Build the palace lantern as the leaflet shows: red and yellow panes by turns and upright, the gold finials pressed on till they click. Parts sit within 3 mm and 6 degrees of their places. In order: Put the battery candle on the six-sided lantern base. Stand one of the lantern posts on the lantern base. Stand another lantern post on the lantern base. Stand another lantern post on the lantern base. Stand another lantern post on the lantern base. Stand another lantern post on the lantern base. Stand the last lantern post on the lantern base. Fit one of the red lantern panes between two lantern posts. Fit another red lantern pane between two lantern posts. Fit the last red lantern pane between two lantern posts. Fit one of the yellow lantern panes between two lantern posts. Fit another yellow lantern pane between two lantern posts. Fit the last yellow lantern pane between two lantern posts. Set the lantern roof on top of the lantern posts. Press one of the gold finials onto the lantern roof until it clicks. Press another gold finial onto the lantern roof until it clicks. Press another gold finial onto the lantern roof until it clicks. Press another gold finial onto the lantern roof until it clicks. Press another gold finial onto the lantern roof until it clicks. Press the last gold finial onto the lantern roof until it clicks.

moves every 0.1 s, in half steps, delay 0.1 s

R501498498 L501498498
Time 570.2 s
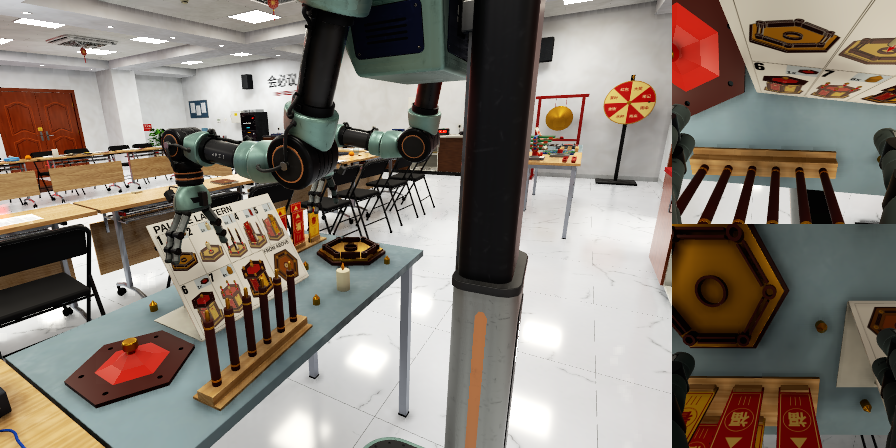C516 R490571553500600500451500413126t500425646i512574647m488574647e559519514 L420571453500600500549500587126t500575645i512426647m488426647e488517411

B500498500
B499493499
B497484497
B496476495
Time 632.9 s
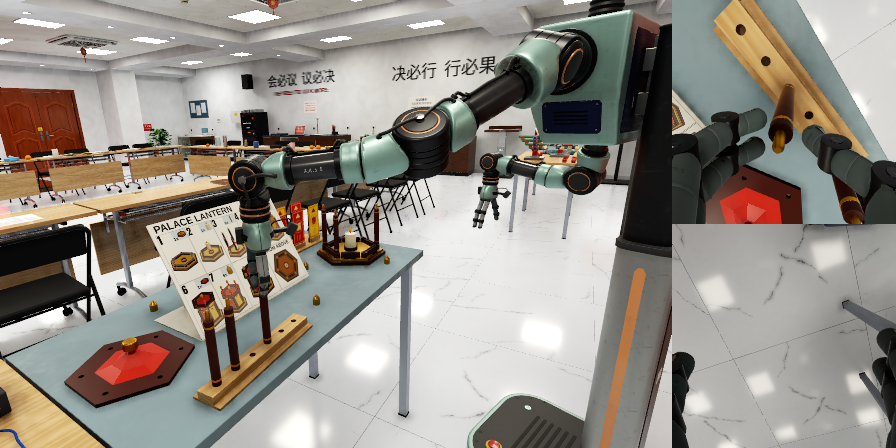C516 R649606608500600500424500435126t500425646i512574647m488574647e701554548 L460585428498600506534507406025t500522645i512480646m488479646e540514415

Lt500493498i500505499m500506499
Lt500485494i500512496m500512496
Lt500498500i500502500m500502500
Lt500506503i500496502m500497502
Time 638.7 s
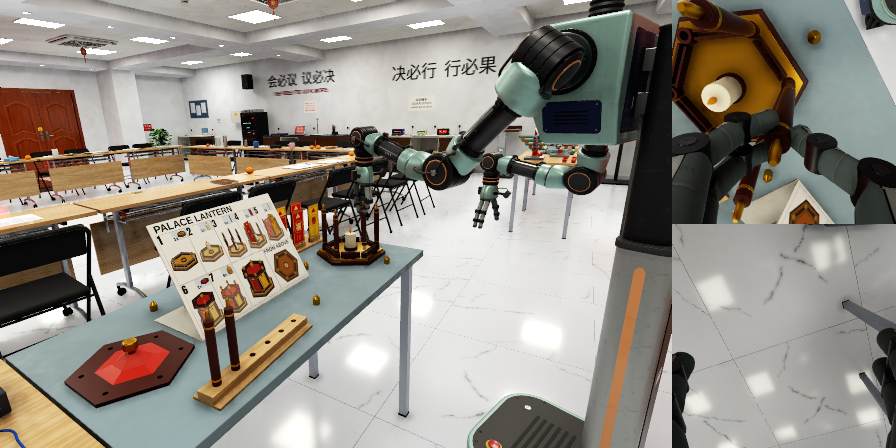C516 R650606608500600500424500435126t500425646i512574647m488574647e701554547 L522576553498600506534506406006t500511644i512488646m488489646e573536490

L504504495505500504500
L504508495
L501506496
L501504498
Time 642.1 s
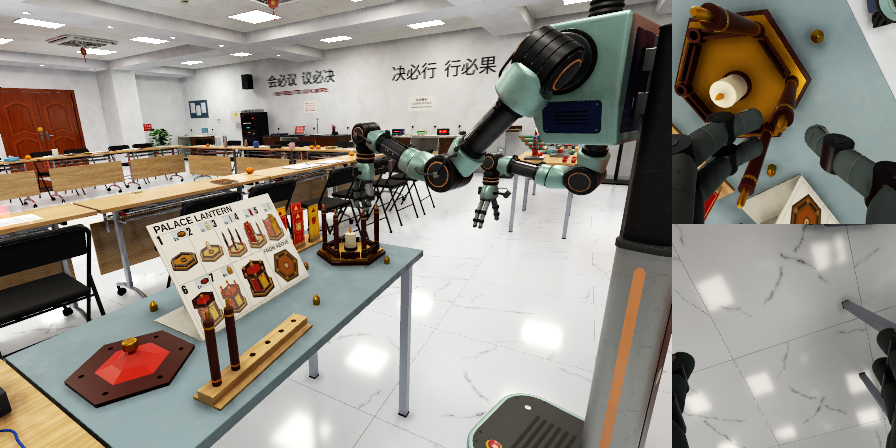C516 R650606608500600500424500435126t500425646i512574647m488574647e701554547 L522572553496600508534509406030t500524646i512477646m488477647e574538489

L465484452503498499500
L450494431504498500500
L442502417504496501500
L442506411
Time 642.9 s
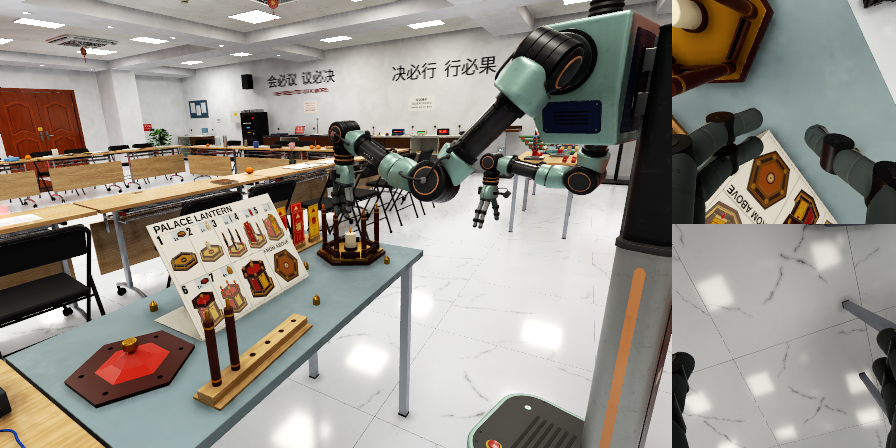C516 R649606608500600500424500435126t500425646i512574647m488574647e701554547 L504571525496600509536510407030t500524646i512477646m488477647e559540467

L492498476
hold
L501496498
hold
hold
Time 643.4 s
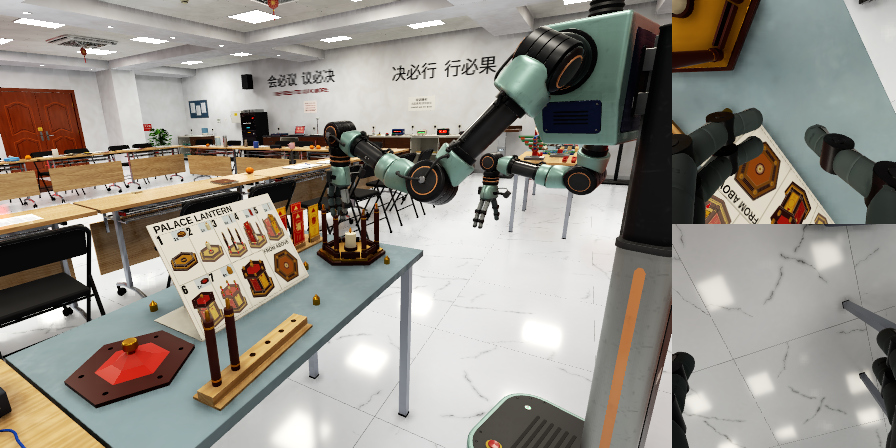C516 R650606608500600500424500435126t500425646i512574647m488574647e701554548 L502571521496600508537509407030t500524646i512477646m488477647e557540462

hold
B502502504
B509507516
B519515533
B529524551
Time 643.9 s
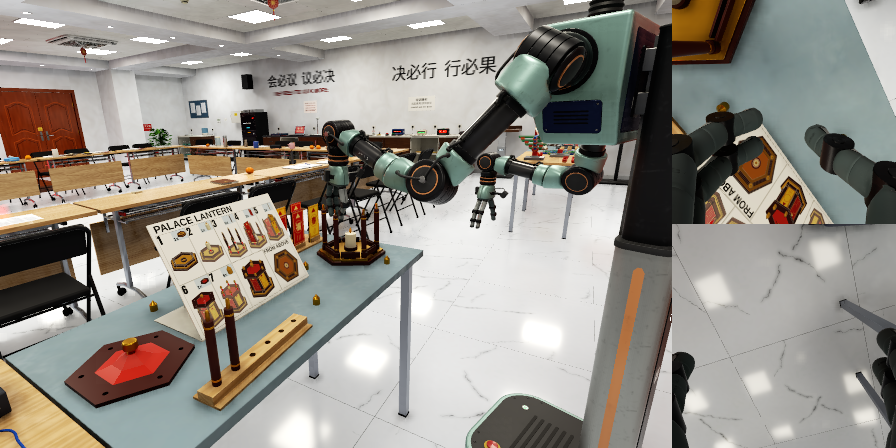C516 R644606608499600500426499433126t500425646i512574647m488574647e698554548 L499570517495600508539509408030t500524646i512477646m488477647e555540460

B535531562
B537533568
B538534570
B535531565
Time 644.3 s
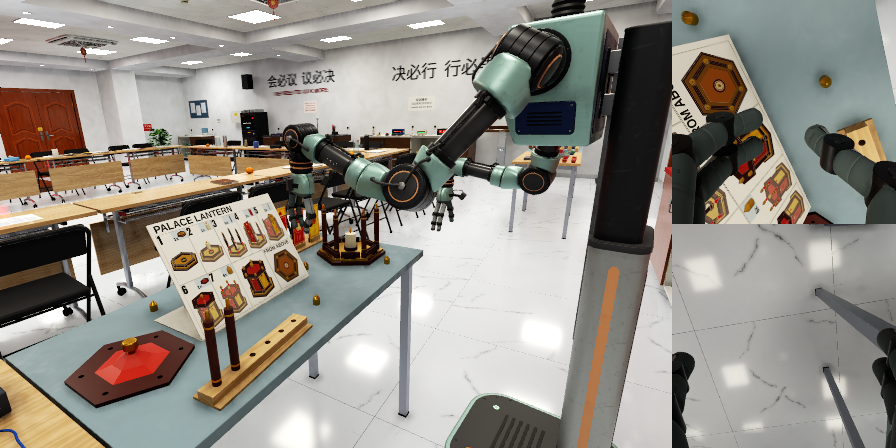C516 R599606605500600500439500421126t500425646i512574647m488574647e667554555 L473572489495600507555509417030t500524646i512477646m488477647e541539445

B529526554
B521518540
B511509521
hold
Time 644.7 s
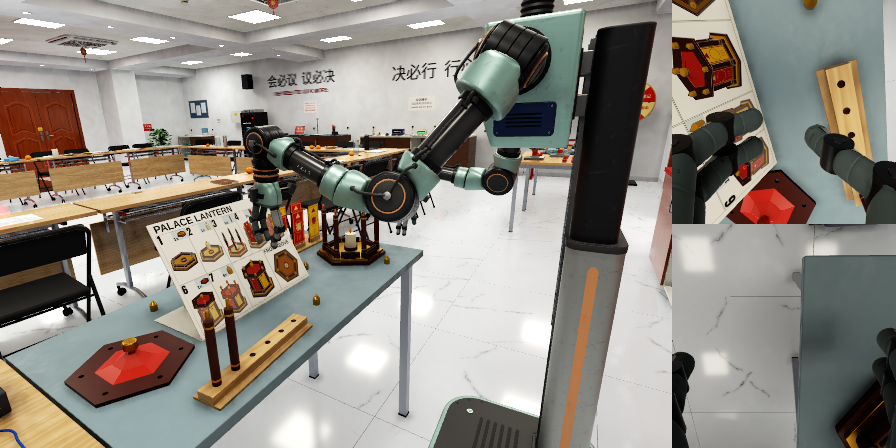C516 R568606597500600500450500413126t500425646i512574647m488574647e638554557 L458571465494600507565509425030t500524646i512477646m488477647e530540428

L510492506497500501500
hold
hold
hold
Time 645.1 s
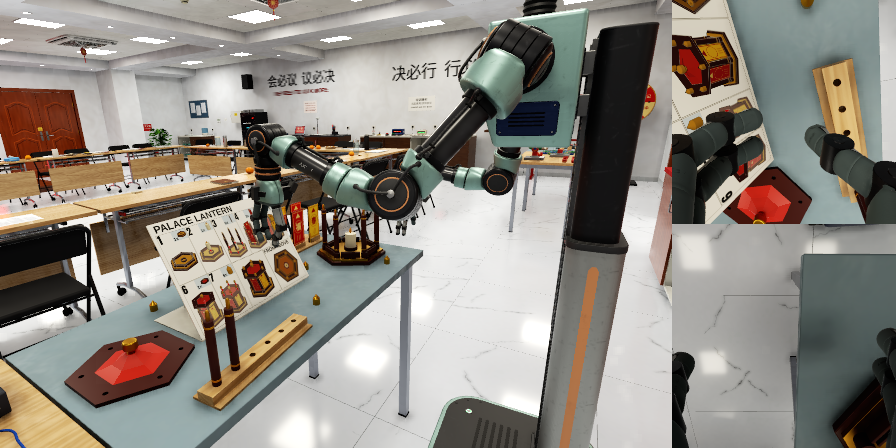C516 R568606597500600500451500413126t500425646i512574647m488574647e636554557 L459570464493600506566509426030t500524646i512477646m488477647e530540427

hold
hold
hold
hold
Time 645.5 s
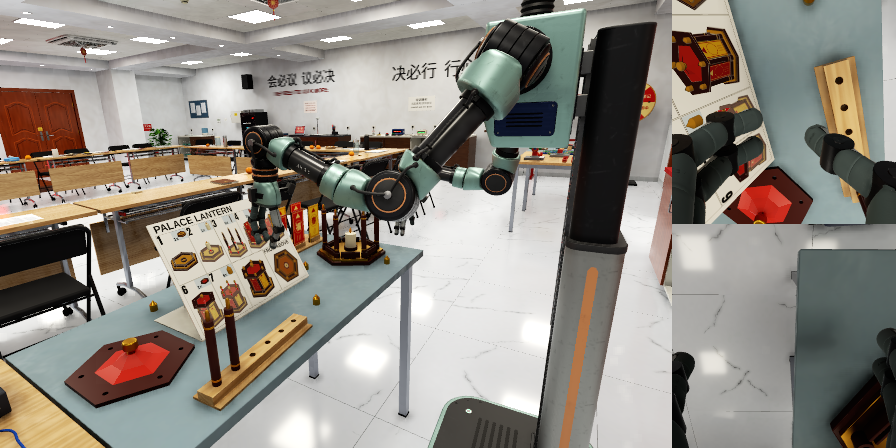C516 R566606596500600500451500413126t500425646i512574647m488574647e636554557 L458571464494600506566509426030t500524646i512477646m488477647e530540427

hold
L492500476t500502500i500498501m500497500
L484502449499502497500
L476502418t500502500i500498500m500498500
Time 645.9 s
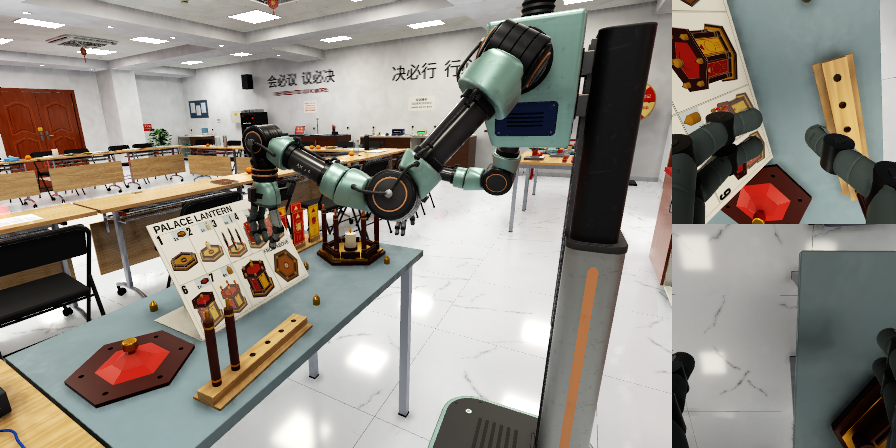C516 R567606597500600500451500413126t500425646i512574647m488574647e636554557 L457571461494600506566508426031t500525646i512476647m488476647e529539426

L471502399499502497500
L469502387497502497500
L471502388
L473502387
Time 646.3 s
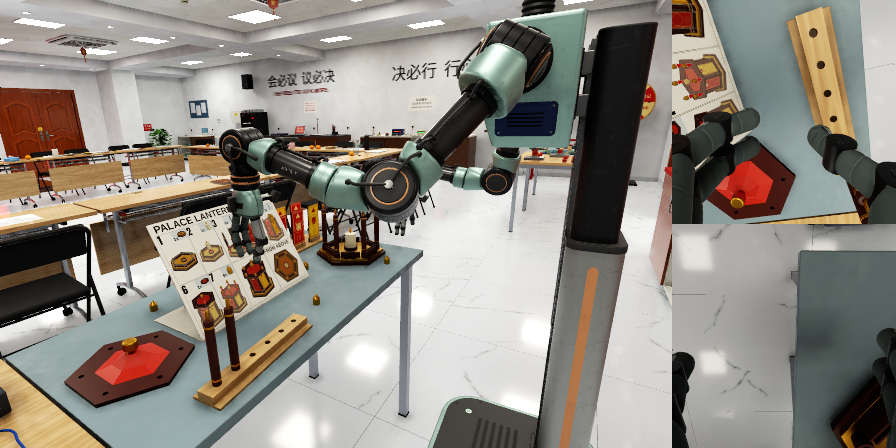C516 R567606596500600500451500413126t500425646i512574647m488574647e636554557 L451572440497600504565506424034t500526646i512475646m488475647e526534413

L476502385
L479502389500500500500
L482502388
L482504386500498500500
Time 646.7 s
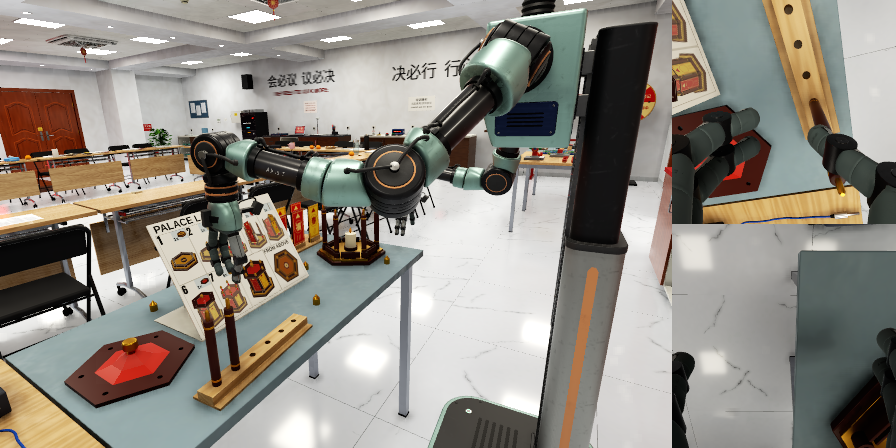C516 R567606596500600500451500413126t500425646i512574647m488574647e636554557 L446573417497600504565505424034t500526646i512475646m488475647e525527399

L484508393
L490508417501498503500
L494506440500498504500
L499502470
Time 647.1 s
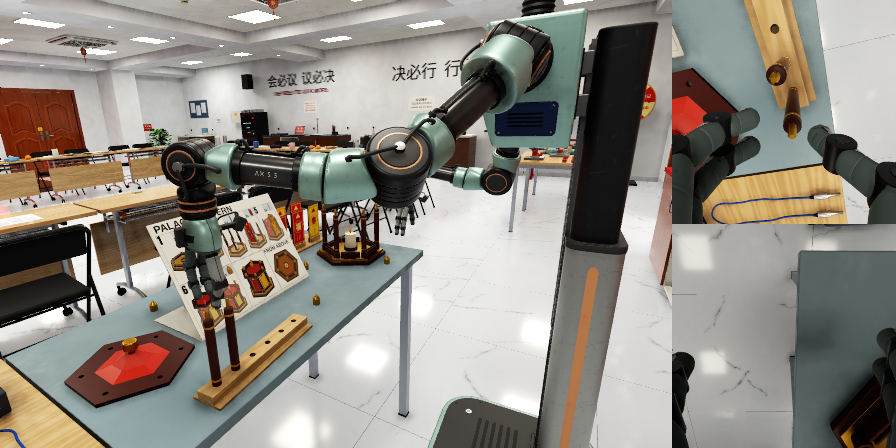C516 R566606596500600500451500413126t500425646i512574647m488574647e636554557 L443575399497600505566506425034t500526646i512475646m488475647e525521390

hold
hold
hold
hold
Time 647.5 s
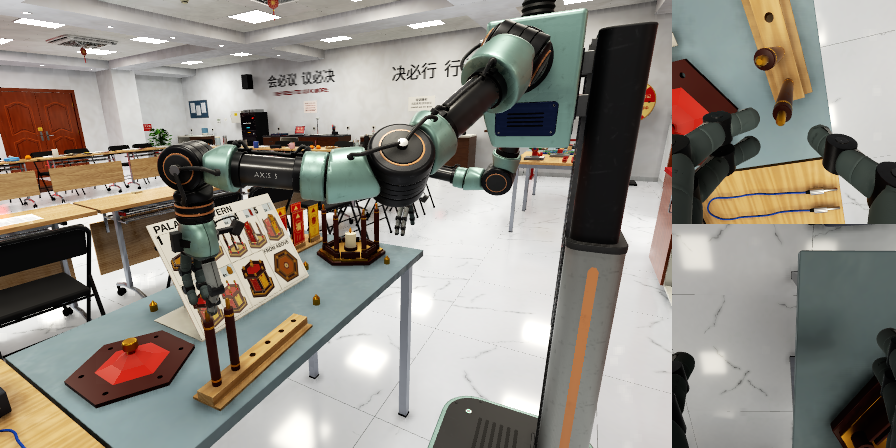C516 R566606596500600500451500413126t500425646i512574647m488574647e636554557 L443575395495600505566507425034t500526646i512475646m488475647e525520388

hold
L506496502
hold
hold
hold
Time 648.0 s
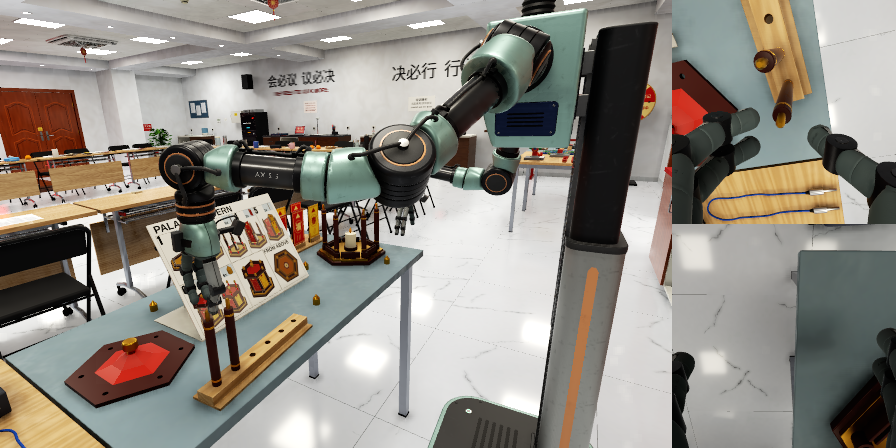C516 R566606596500600500451500413126t500425646i512574647m488574647e636554557 L443575395495600505566507425034t500526646i512475646m488475647e525520388

L501524503t500495500i500504500m500506500
L499550502
L501558503t500495500i500504500
L502544501t500497500i500504500
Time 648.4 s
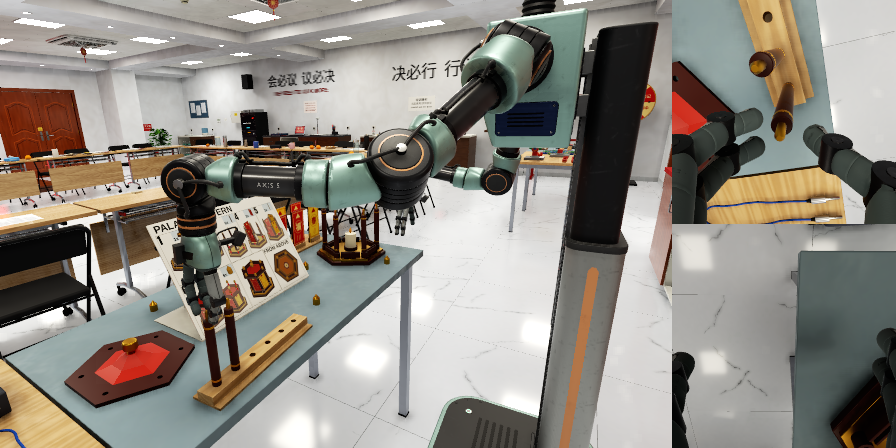C516 R567606596500600500451500413126t500425646i512574647m488574647e636554557 L443582395496600505566507425026t500522646i512478646m488480647e525521390

L504524501t500494498i500504499m500505498
Lt500499500i500502500m500501500
hold
hold
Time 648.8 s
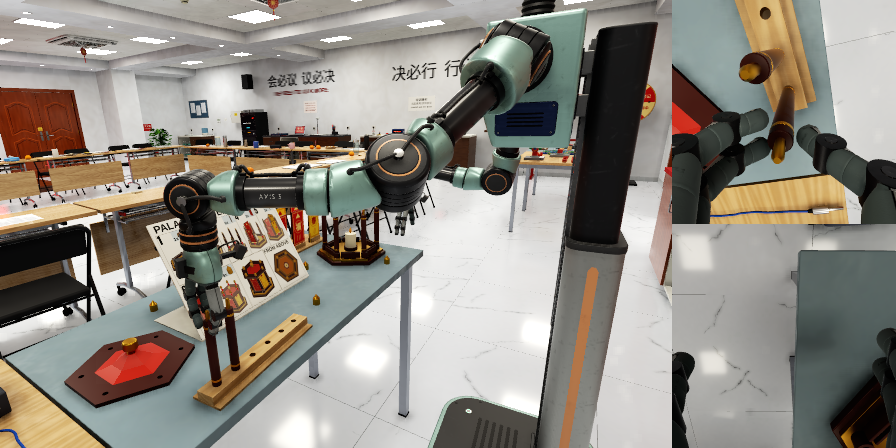C516 R566606596500600500451500413126t500425646i512574647m488574647e636554557 L443587395495600505566507425019t500518645i512481646m488483646e525523392

L503500499t500497500i500503500m500504500
L503502499t500495500i500504500m500505500
Li500504500m500505500
Lt500496500i500504500m500504500
Li500504500
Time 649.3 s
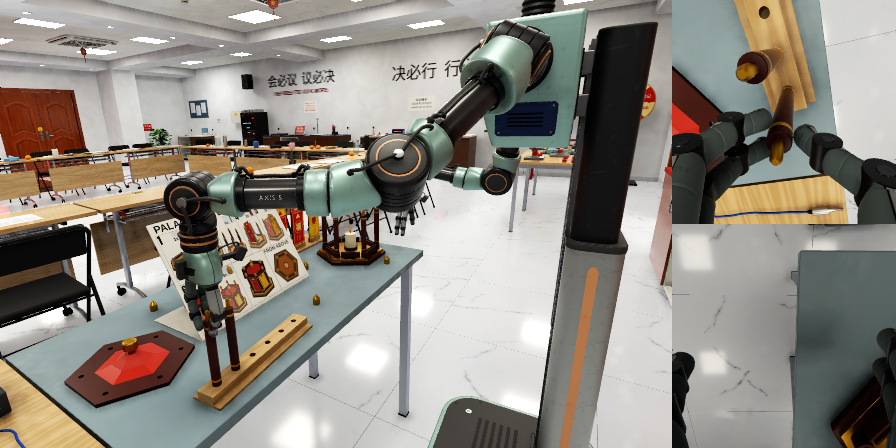C516 R566606596500600500451500413126t500425646i512574647m488574647e636554557 L443587395495600505566507425013t500515645i512484646m488486647e525523393

L502494501t500499500i500499500
L502480501t500490496i500506498m500508497
L502464501t500481490i500513494m500515493
L502458505t500477487i500518492m500518491
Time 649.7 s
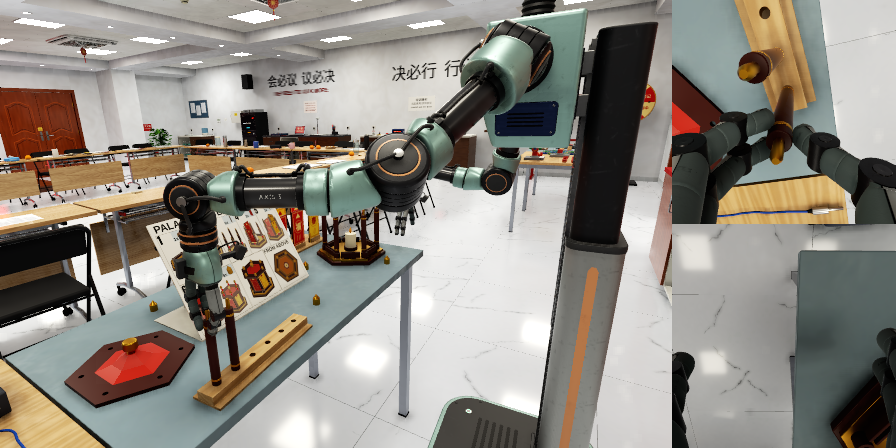C516 R566606596500600500451500413126t500425646i512574647m488574647e636554557 L442586395496600505566507425010t500513645i512485646m488488647e525523392

L501458515499502502500t500480489m500516492
L496460539502508507500t500479489i500520492m500517493
L493460562503514510500t500479489i500520491m500517493
L504468572503518510500
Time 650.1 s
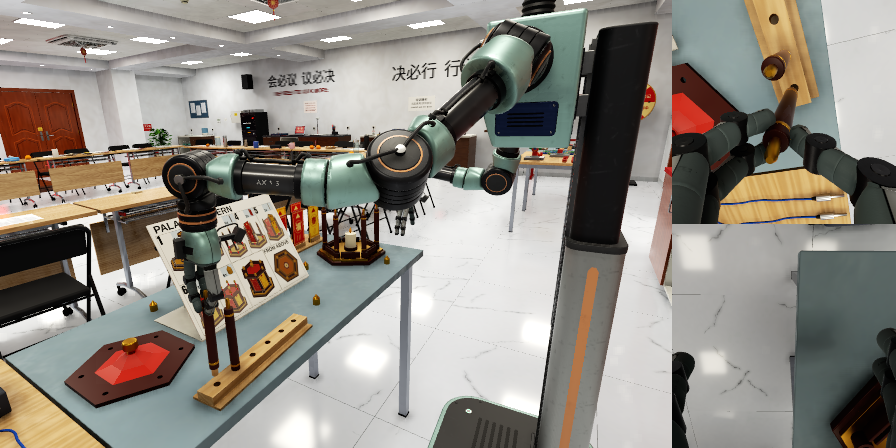C516 R567606596500600500451500413126t500425646i512574647m488574647e636554557 L442578398494600505564508424005t500511644i512486646m488491645e525522391

L522476571502518505500t500478488i500520491m500516492
L547486568502522501500
L569494565500524496500t500479489m500515493
L584500559498524493500
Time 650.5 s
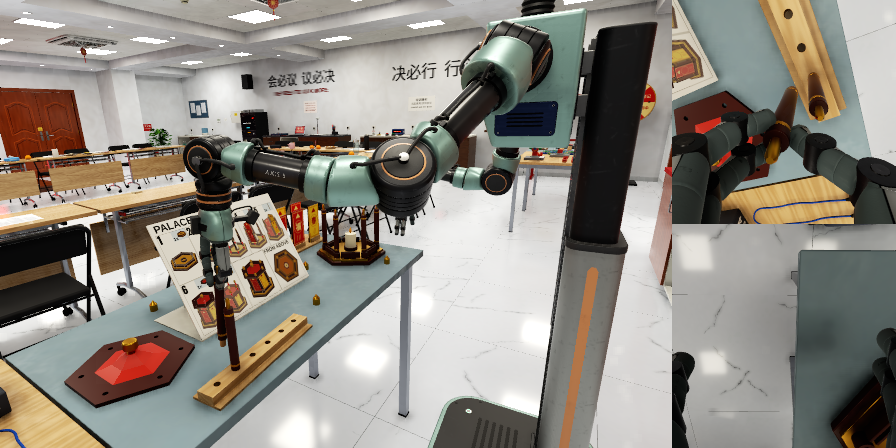C516 R566606597500600500451500413126t500425646i512574647m488574647e636554557 L445574413490599508553512416005t500511644i512486646m488491646e528525391

L590502555498524493500
L594504552498526495500
L596506552498526495500
L593504547498524495500t500480489i500519491m500514493
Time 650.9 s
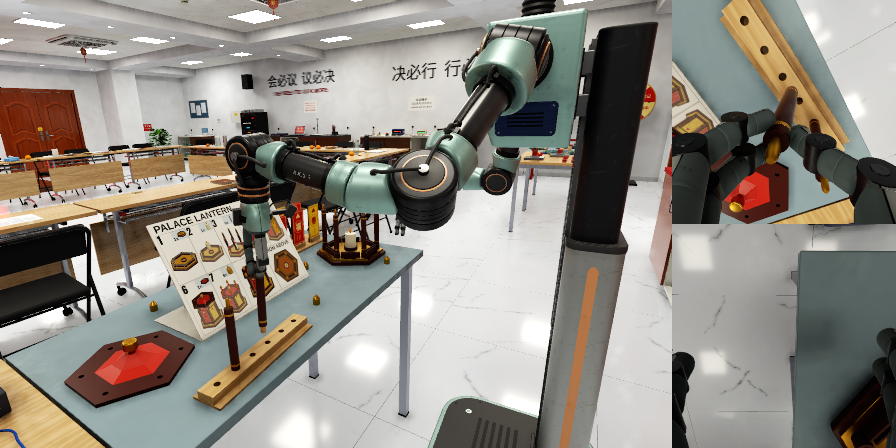C516 R567606596500600500451500413126t500425646i512574647m488574647e636554557 L463574425495600507538508408005t500511644i512486646m488491646e536529386

L588504543499522497500
L572502535501518498500
L551500524501512498500
L528498511501506498500
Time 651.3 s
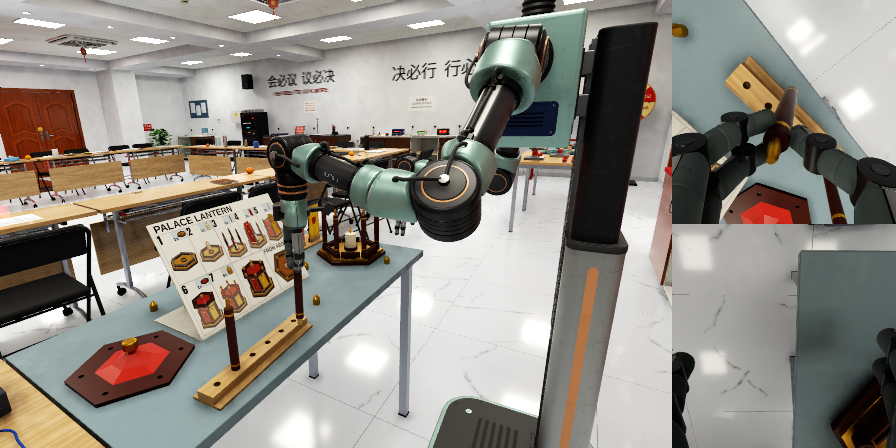C516 R567606597500600500451500413126t500425646i512574647m488574647e636554557 L480576434498600506523506403005t500511644i512486646m488491646e543533383

hold
Lt500479489i500520491m500515493
hold
hold
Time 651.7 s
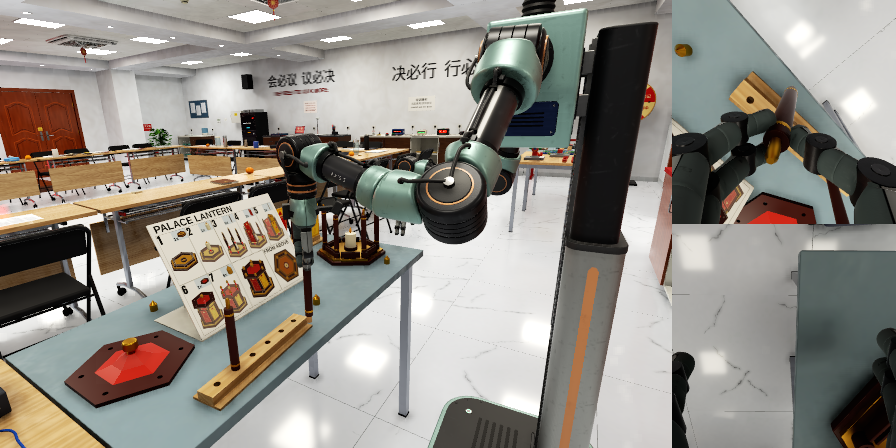C516 R566606597500600500451500413126t500425646i512574647m488574647e635554557 L483576436499600506521506402005t500511644i512486646m488491646e544533383

L502498501
B500500497
B501500487
B503500472
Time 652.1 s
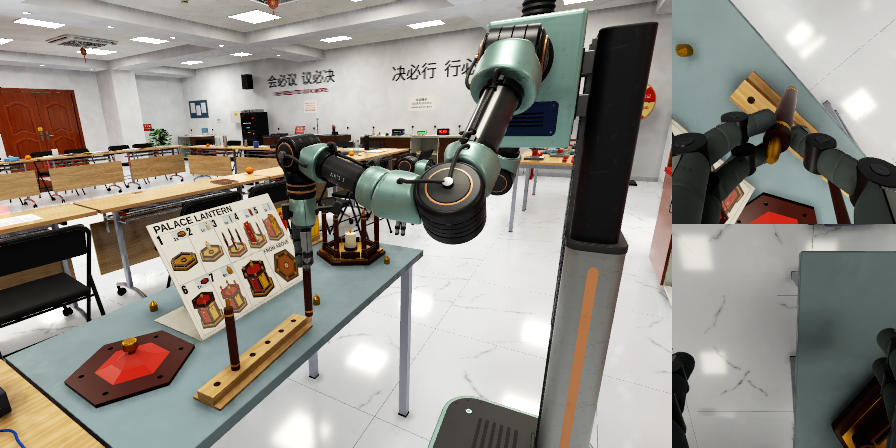C516 R567606597500600500450500413126t500425646i512574647m488574647e636554557 L483576436499600506520506402005t500511644i512486646m488491646e544533383

B504500456
B505501444
B506501433
Lt500480490 B507500427
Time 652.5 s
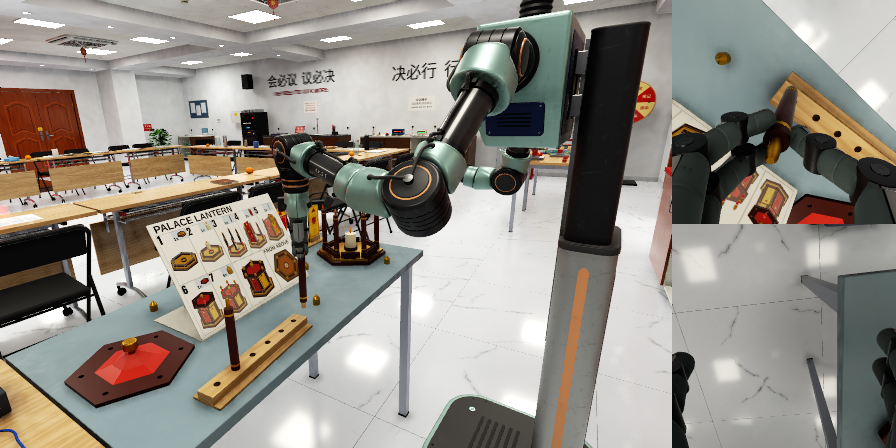C516 R583606604500600500439500420126t500425646i512574647m488574647e644554556 L478576456500600506507506400005t500511644i512486646m488491646e534533393

B507500423
B507500422
Lm500514494 B507500426
B506500433
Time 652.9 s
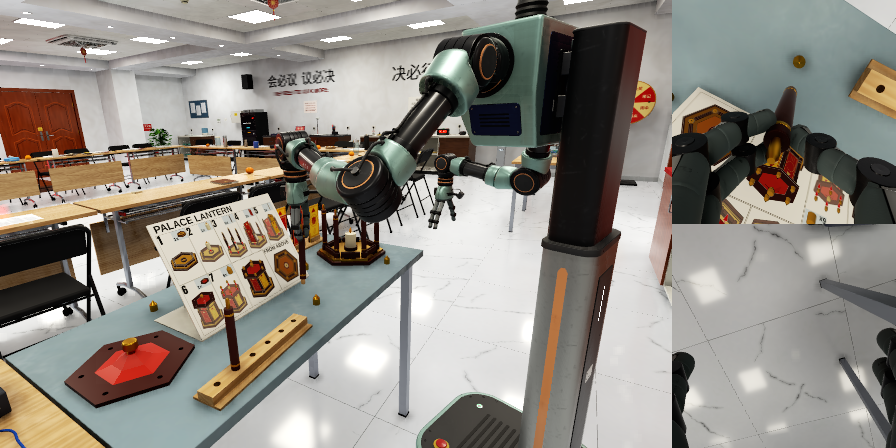C516 R607606611500600500425500433126t500425646i512574647m488574647e659554552 L475576486501600506488506401005t500511644i512486646m488491646e517533416

B505500443
Lt500481491i500519491m500513494 B504501453
B503500469
Lt500482491m500512494 B501500484
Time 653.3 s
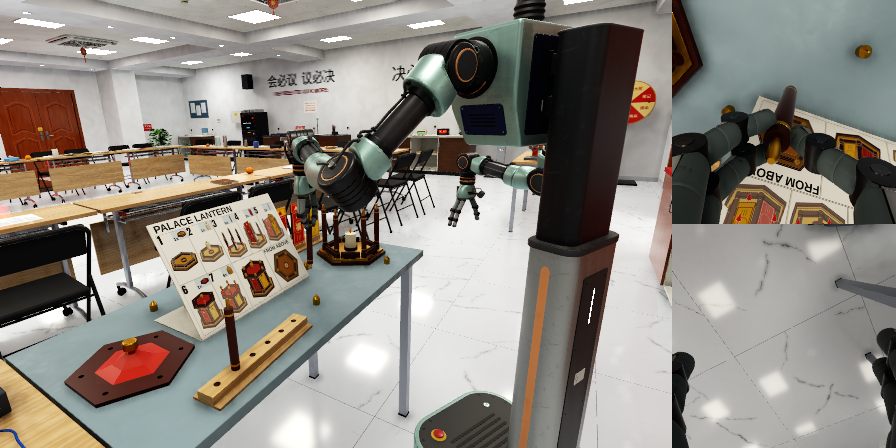C516 R630606614500600500415500448126t500425646i512574647m488574647e671554546 L479576514502600506470506405005t500511644i512486646m488491646e507533437

Lt500483492i500518492m500512495
Lt500484492i500517492m500511495
hold
L501498498m500510496
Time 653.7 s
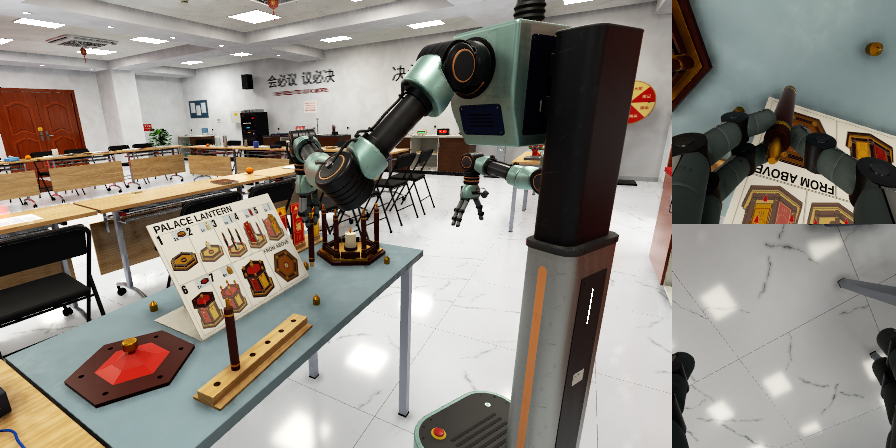C516 R633606614500600500414500450126t500425646i512574647m488574647e672554545 L479576517502600506469506405005t500511644i512486646m488491646e506533440

Li500516493
hold
Lt500485493
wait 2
L506496524503500499500
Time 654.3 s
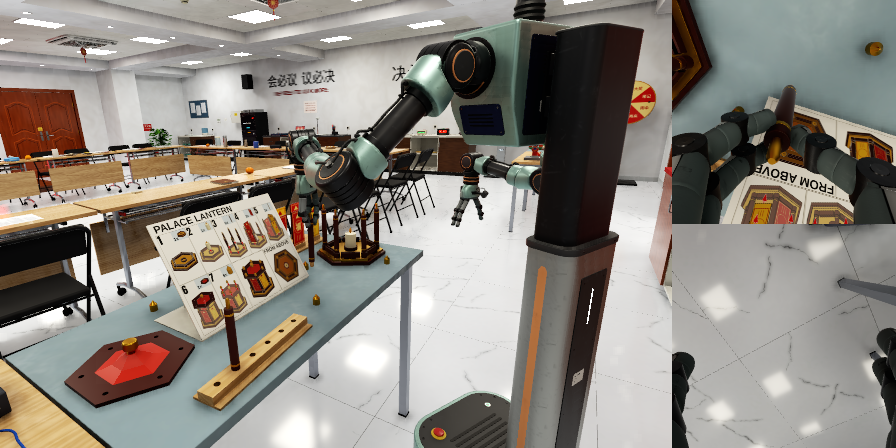C516 R632606614500600500414500450126t500425646i512574647m488574647e672554545 L479576517502600506469506405005t500511644i512486646m488491646e506533440

L510496551506498500500
L515494583509498499500
L520492598511498500500
L526490611511498498500t500486493m500509496
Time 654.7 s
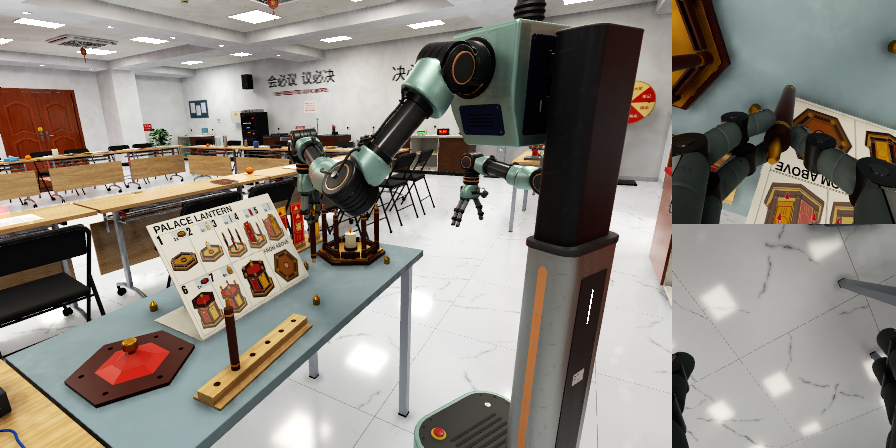C516 R632606614500600500414500450126t500425646i512574647m488574647e672554545 L480575526503600510470510405005t500511644i512486646m488491646e510540450

L528490610509498499500
L533488607509500499500
L542488602509502499500t500485493
L550488599
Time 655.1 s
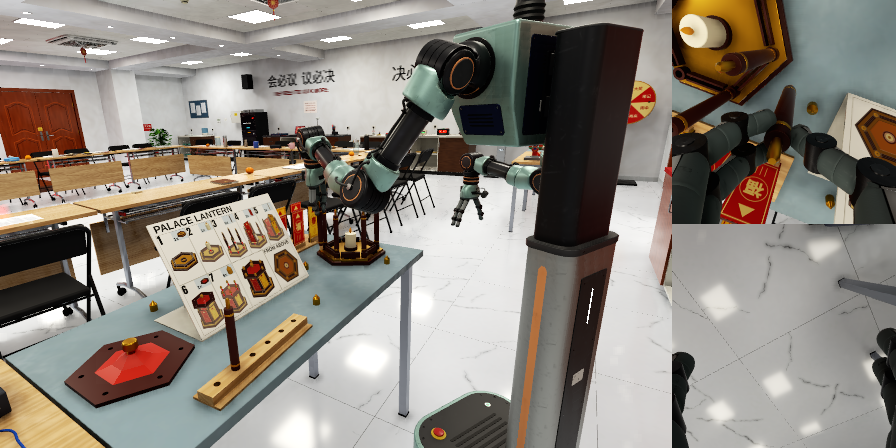C516 R632606614500600500414500450126t500425646i512574647m488574647e672554545 L485574546504599516471516406005t500511644i512486646m488491646e520546475

L554488598501502498500
L549490601496502499500
L539492603494502500500
L528496605493500502500
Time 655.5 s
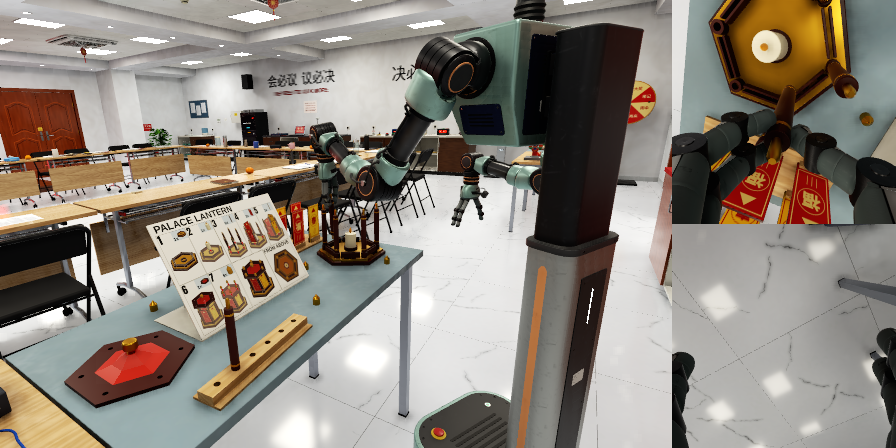C516 R633606614500600500414500450126t500425646i512574647m488574647e672554545 L495572570506598517469518406005t500511645i512486646m488491646e530543496

L518502597492500503500
L512506580494500504500
L509508555494500504500
L505514532
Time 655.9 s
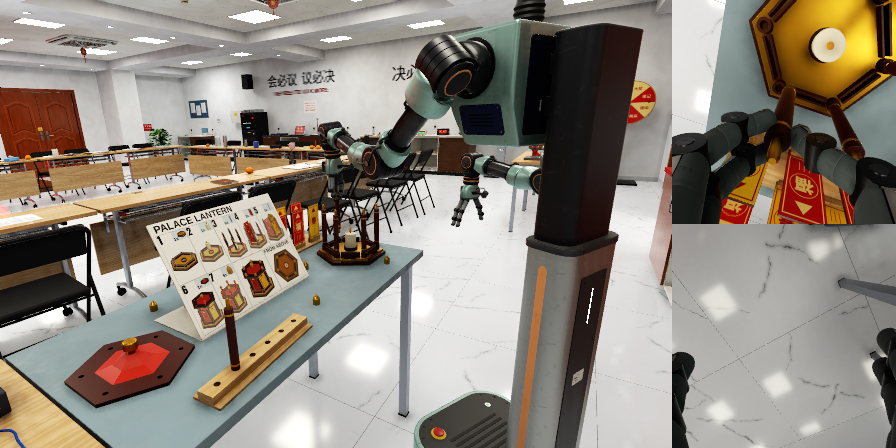C516 R633606614500600500414500450126t500425646i512574647m488574647e672554545 L499572589505599511469512406005t500511645i512486646m488491646e534531515

L503516514499500502500
L501512503
L501504498
hold
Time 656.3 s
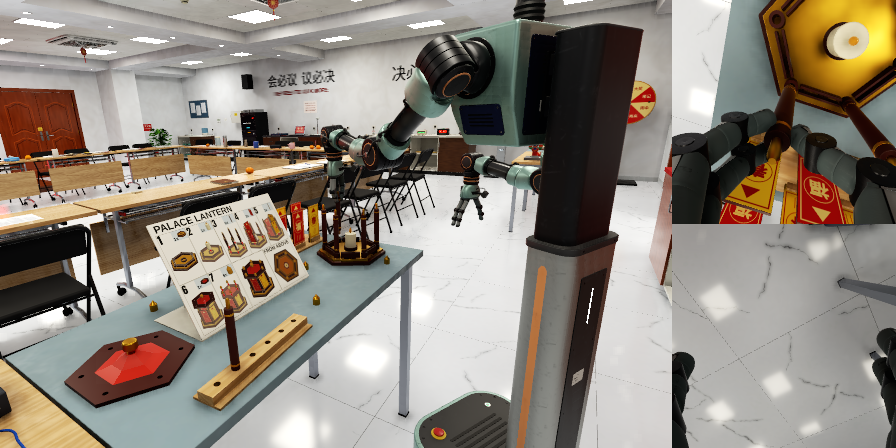C516 R633606614500600500414500450126t500425646i512574647m488574647e672554545 L500576595503600509468509406005t500511645i512486646m488491646e535527519

hold
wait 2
L498498495
hold
L498498495
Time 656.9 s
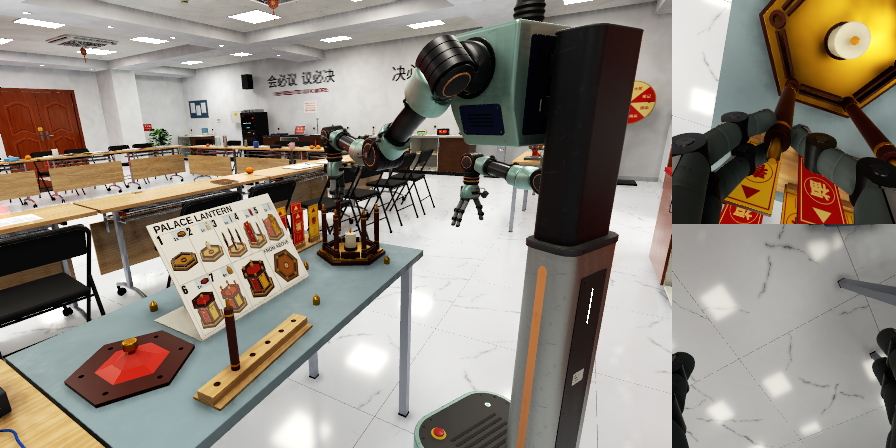C516 R633606614500600500414500450126t500425646i512574647m488574647e672554545 L500576595503600509468510406005t500511645i512486646m488491646e535527519

hold
hold
hold
L501500498501500503500
L503504499
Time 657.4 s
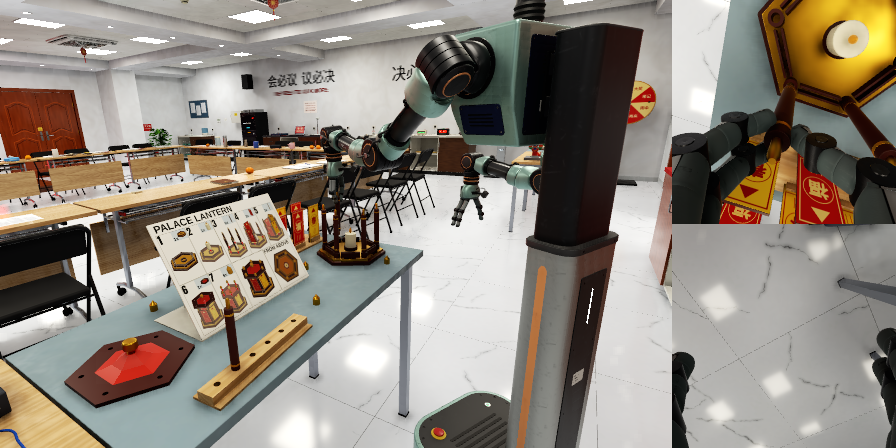C516 R633606614500600500414500450126t500425646i512574647m488574647e672554545 L500576595503600509468510406005t500511645i512486646m488491646e534527519

L503508499
L503508499
L501508498
L501508498
